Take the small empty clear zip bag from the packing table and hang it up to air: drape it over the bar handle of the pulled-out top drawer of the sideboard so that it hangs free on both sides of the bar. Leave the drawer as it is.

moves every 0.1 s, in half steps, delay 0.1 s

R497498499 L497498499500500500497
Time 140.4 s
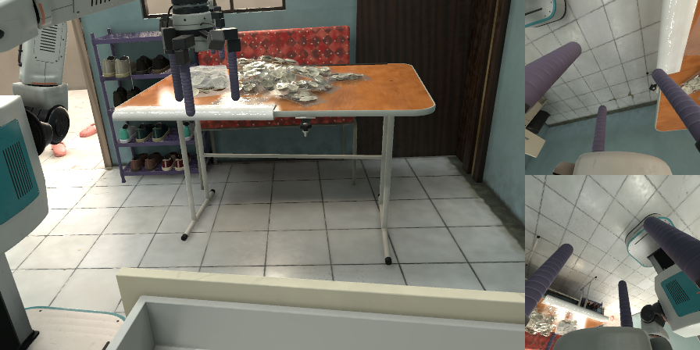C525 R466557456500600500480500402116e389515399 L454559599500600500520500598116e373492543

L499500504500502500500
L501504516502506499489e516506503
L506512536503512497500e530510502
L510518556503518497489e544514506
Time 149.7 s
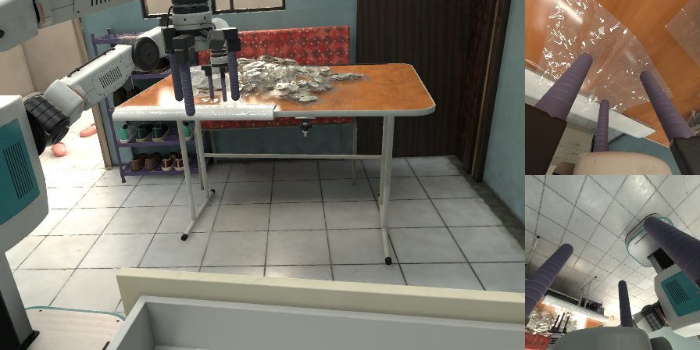C525 R466557456500600500480500402116e389515399 L456613682501600496576502565082e399552604

hold
hold
L496504495
L497510492
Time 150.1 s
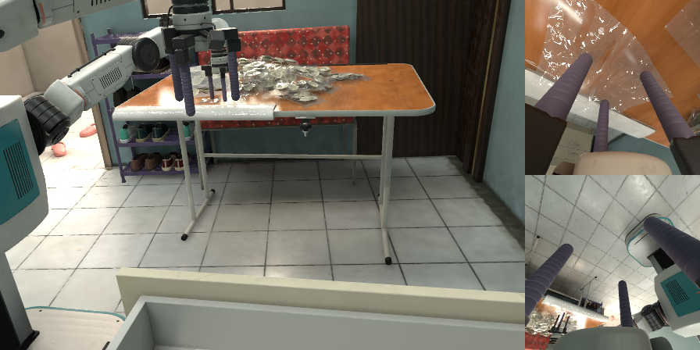C525 R466557456500600500480500402116e389515399 L456614682501600496576502565082e399552604

L497508492
L496504495
hold
L495498498502500499490
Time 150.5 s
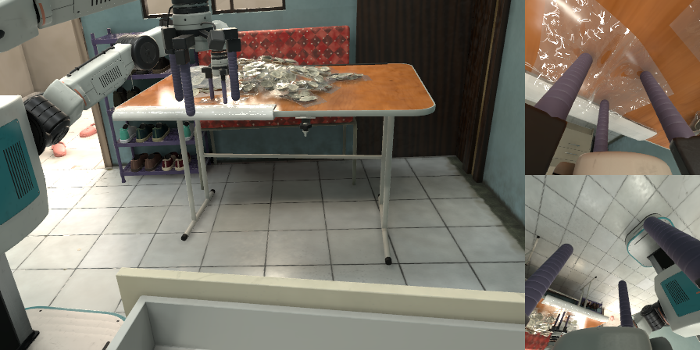C525 R466557456500600500480500402116e389515399 L456616681501600496576502565082e399551603

L497498497500500500490
L497498497500498500490
L497500499500498500490
L497498497500498500490
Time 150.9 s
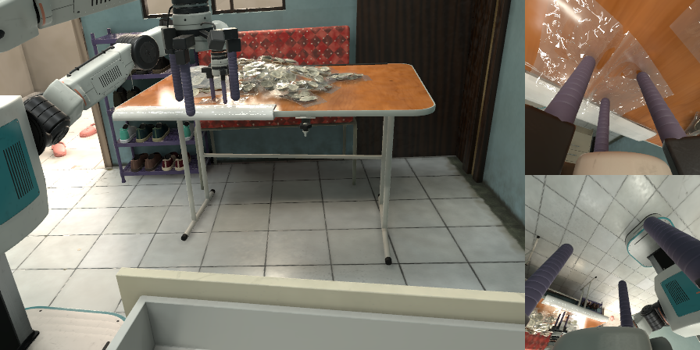C525 R466557456500600500480500402116e389515399 L456616682501600496576502565072e399551603

L497498497500498500490
L496498495500498500490
L494498496500498500490
L495498498500498500490
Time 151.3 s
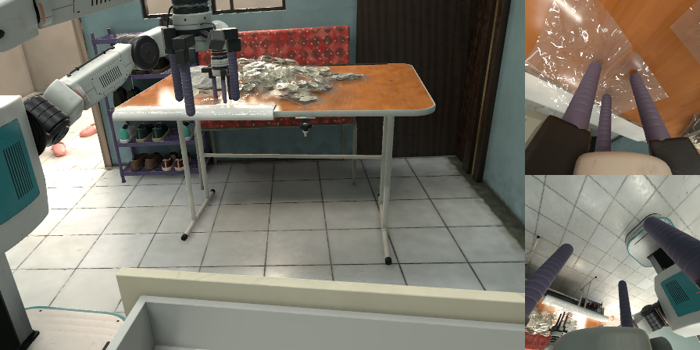C525 R466557456500600500480500402116e389515399 L456616681501600496575502566052e399551603

L497498497500498500490
L497500497500498500490
L497498497500498500490
L497498497500498500490
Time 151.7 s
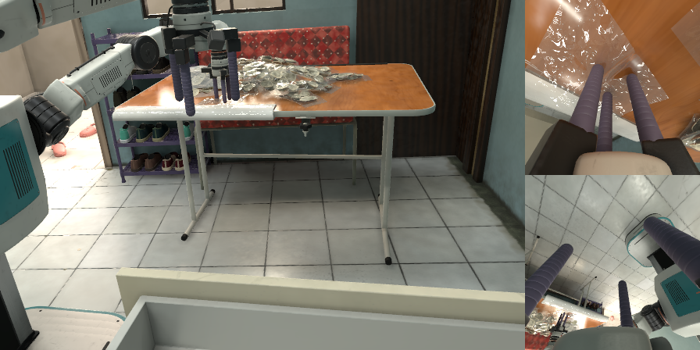C525 R466557456500600500480500402116e389515399 L456616682501600496574502568032e399551603

L497500497500500500490
L497498497502500499490
L497494497502498499490
L497486497502500499490
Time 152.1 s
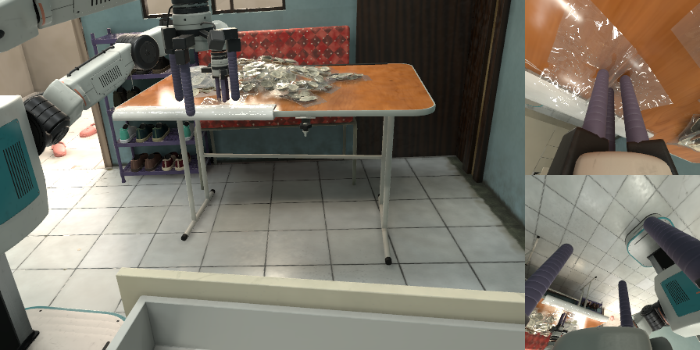C525 R466557456500600500480500402116e389515399 L456616682500600497573502568022e399550603

L497472497506502498486
L496458495508502497500
L494442489508502499497
L494434487508502499500
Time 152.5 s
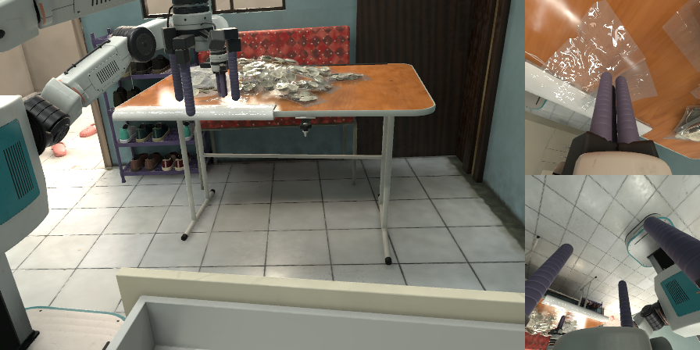C525 R466557456500600500480500402116e389515399 L456608681502600501574498567009e397542600

L492428482506502500500
L490426478504500501504
L490432476e499468477
L490442478e501478483
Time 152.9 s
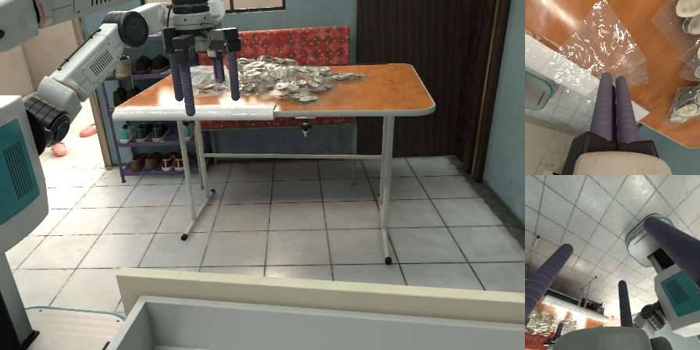C525 R466557456500600500480500402116e389515399 L455593677502600505574495567009e395531594

L494460483e499490492
L494474489e501500497
L496488495
hold
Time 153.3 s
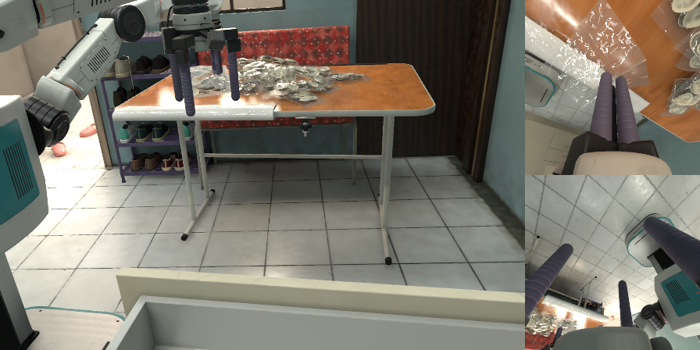C525 R466557456500600500480500402116e389515399 L454587675501600505574496567009e394528592

hold
hold
hold
hold
R497498499500534500488 L499496490500502500500
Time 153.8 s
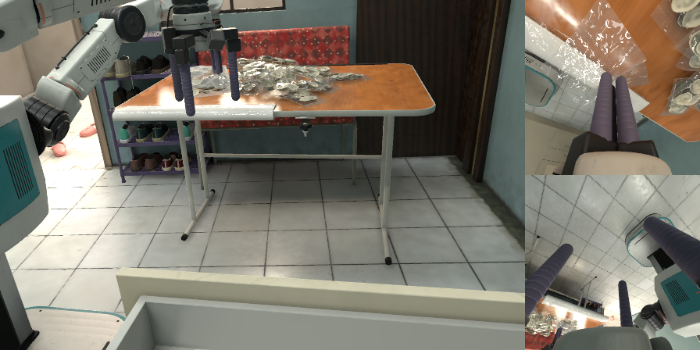C525 R466557456500600500480500402116e389515399 L454587675501600505574496567009e394529593

R497498499500568500500 L500496481
R497498497500578500476 L502496474500502500500
R497500497500578500500 L502496461500504500500
R497500499499580498486 L502496451500506500500
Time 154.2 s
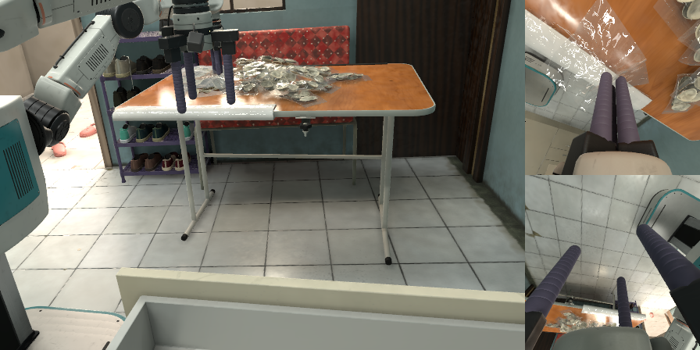C525 R466557455499600500437500422092e388515399 L455587671501600505575496566009e394525590

R497498499499580498500 L505496441500506500500
R497496497502578499500 L507496432498508501500
R497498499502578499488e496492512 L507496428498508501500
R497500499500580500500e482478529 L508496425500508500500
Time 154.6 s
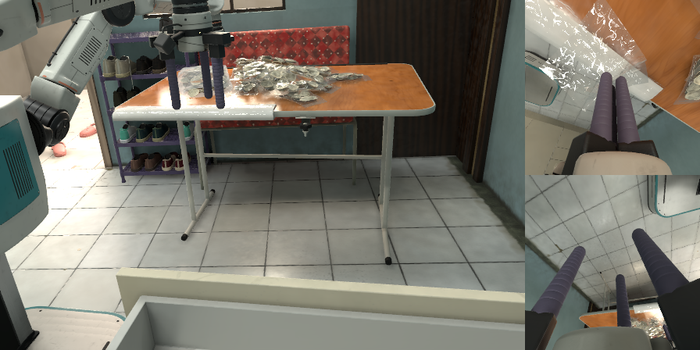C525 R466557455500600500404500472075e388515399 L456586658501600505579496561009e392516581

R496498499500582500500e472468541 L510496425500508500500
R497496499499582498489e474472541 L508496425498508501500
R497496499499582498500 L508496423498508501500
R497498499500582500488e493492522 L510496423498510501500e500478456
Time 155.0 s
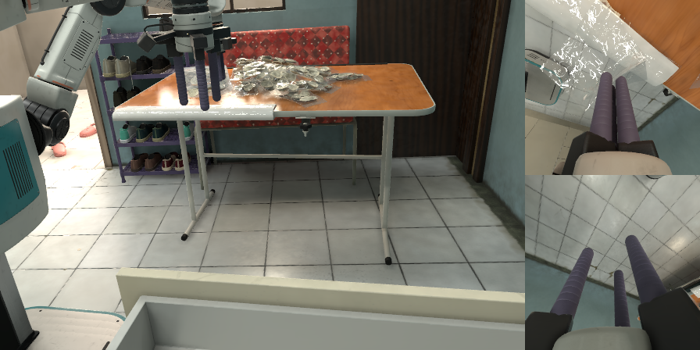C525 R466557456500600500409500541057e382508406 L459586639502600505583496556009e389506567

R499500496500582500500e490490527 L510496423498510501500e500482456
R499498498500582500500 L508496425498508501500e505484452
R496498499500582500500 L508496425498508501500e512488441
R496498499499584498500 L510496423498508501500e510488442
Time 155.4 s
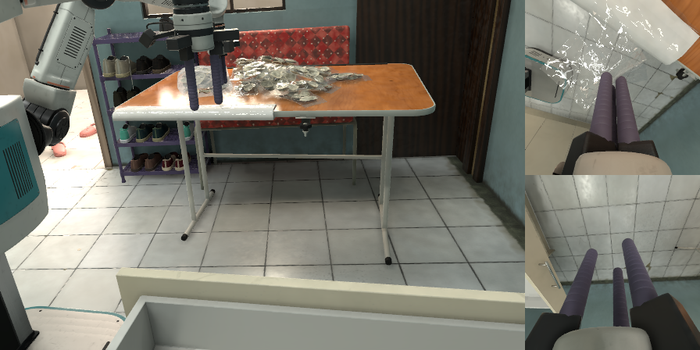C525 R466557456499600500444500583045e380507410 L461586625501600504586497551009e389502559

R497500497499586498500 L509496421498508501500e500488451
R497498499500586500500 L509496421498508501500e496488457
R497498499500584500500 L510496423498508501500e495490460
R497498499500584500500 L510496423498510501500e495492461
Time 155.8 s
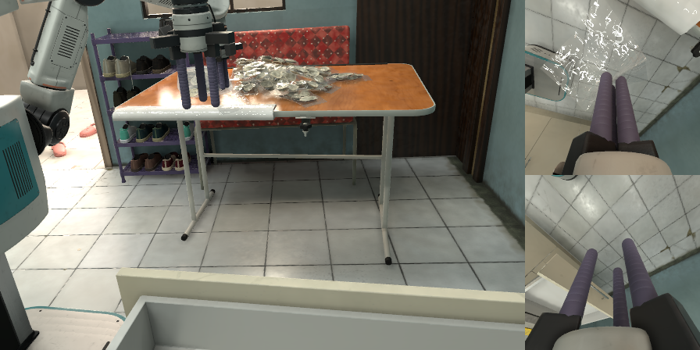C525 R466557455500600500513500599045e377504414 L464586606501600503589497545009e388498544

R497498499500586500500 L509496421498510501500
R497496499499586498500e492498526 L509496421498508501500
R497498499499586498500 L509496421498508501500
R497500499502588499500 L510496418498510501500
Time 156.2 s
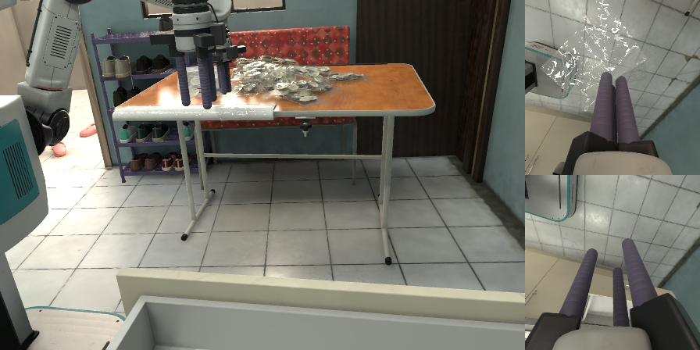C525 R466557456500600499565500576045e375504418 L466586591501600503592498539009e387497537

R498498501502578499500 L511496416500510500500
R496502506503546497500 L511498409500510500500e497498454
R492504513506518494500 L512496405497510499500e497500454
R490508520509508490500e488490470 L511496403498510501500e497502459
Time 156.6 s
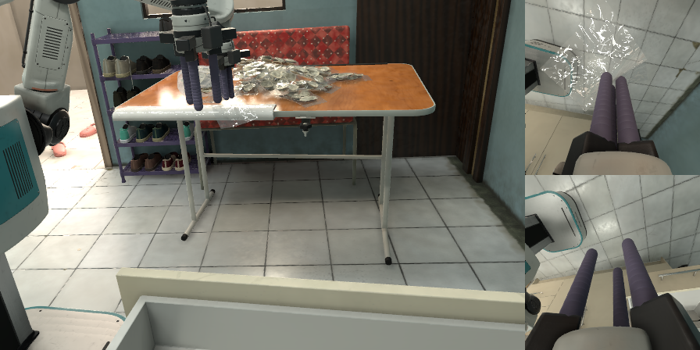C525 R466558457502600502592497538045e372502421 L470586569501600502595498531009e384496525

R488512534514508485500e488490451 L511496401498510501500e497504461
R488516544519510481500e484490440 L513496401498512501500e498504463
R484516552520512478500e482492434 L513496403498512501500e499506465
R483514555522514478500e485496431 L513496403498510501500e501506466
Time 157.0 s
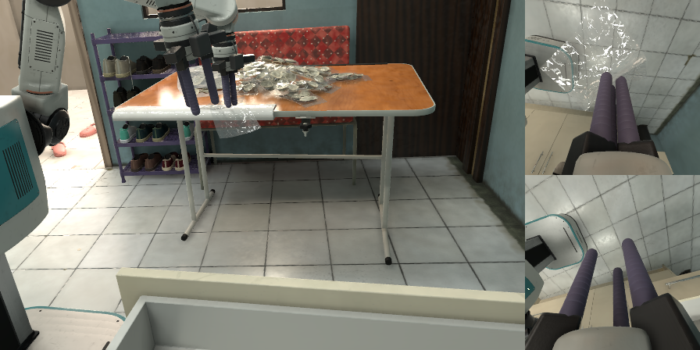C525 R464562466516598513594481529045e368499409 L473585548500600502597499523009e382496516

R483514556524514477500e490502434 L513498403497510499500e499504477
R483516555524512477500e494506439 L513496401497512499500
R483516555523512475500e496508446 L511496403498512501500
R485516554523514475500e493504462 L511498403498510501500
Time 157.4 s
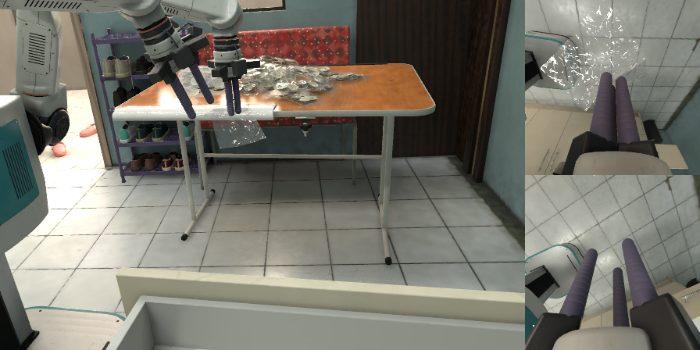C525 R460566479534590526591461515045e365500396 L476585526500600501599499515009e381497509

R486516553522514478500e493502479 L513498407498510501500
R491514554520512478500e495498498 L510498418498510501500e511508488
R497512552519510481500 L507498434498508501500e511504501
R503508546514508487500 L506498456e510502505
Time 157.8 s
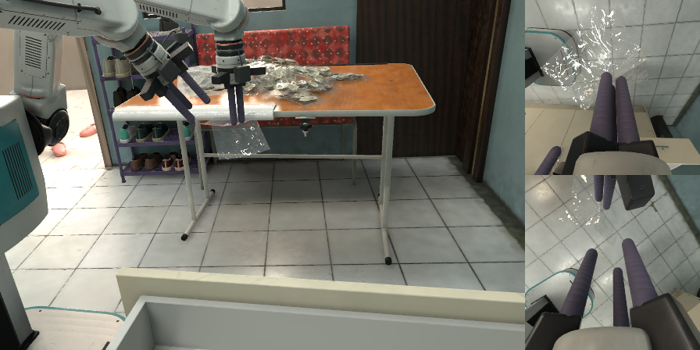C525 R459569489549580534585447501045e364499395 L478585509500600501600500508009e382499505

R510504535509506490500 L504498473497502499500e509502508
R514502523506504494500
R513500513
R506498504 L497496499
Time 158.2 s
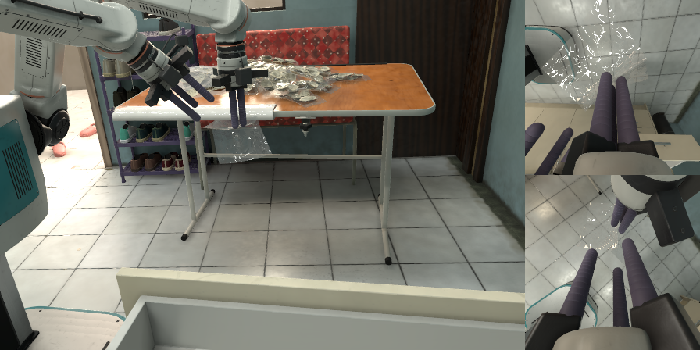C525 R461570496555575537582443494045e362497401 L479585505500600500600500507009e383499506

hold
hold
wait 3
L499500503
R496496499
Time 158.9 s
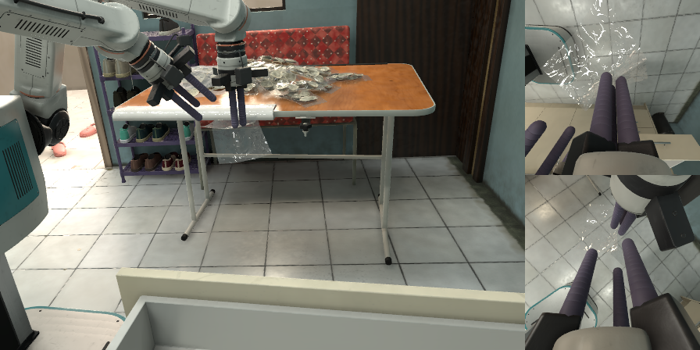C525 R462570496555574537582442494045e363498401 L479585505500600500600500507009e383499506

hold
R497498499
hold
hold
R501500502503502501500
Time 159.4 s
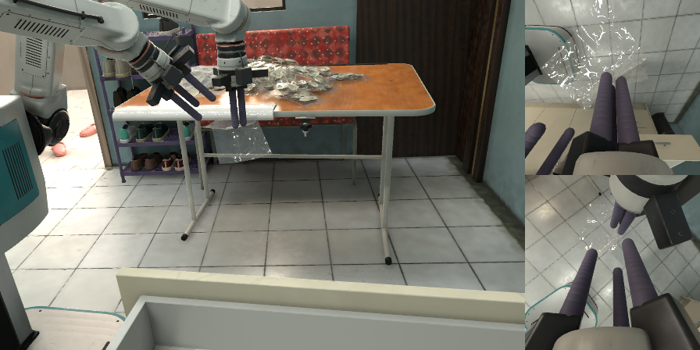C525 R462570496555574537582442494045e363498401 L479585505500600500600500507009e383499506

R504504505508504504500
R507508508515506507500
R510512511521508512500
R513514514524508515500
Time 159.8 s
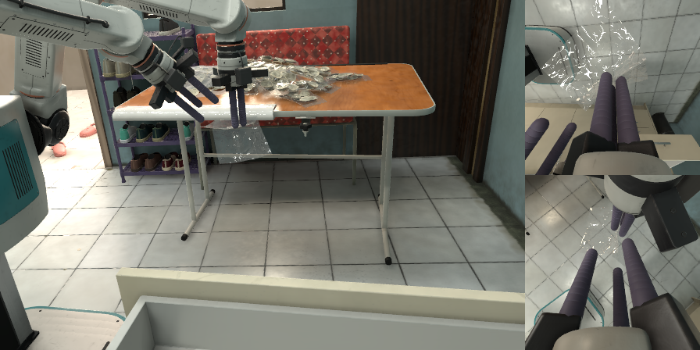C525 R464572498553574542584448484045e367500400 L479585505500600500600500507009e383499506

R516516516526510514500
R515518514523510513500
R513520514518508511500
R511520513510504505500
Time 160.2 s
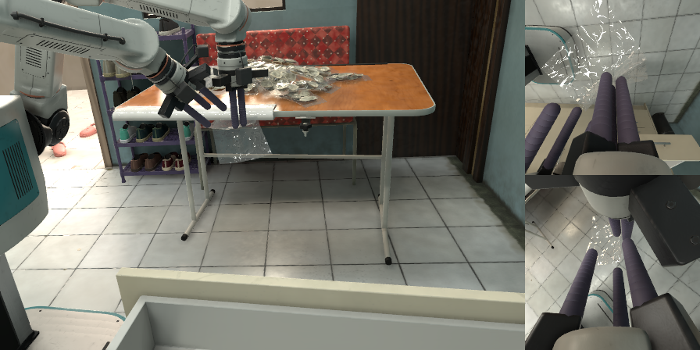C525 R467576502549571551587461471045e374504397 L479585505500600500600500507009e383499506

R508522510505502502500
R504516507
R503512503502500499485
R503514503
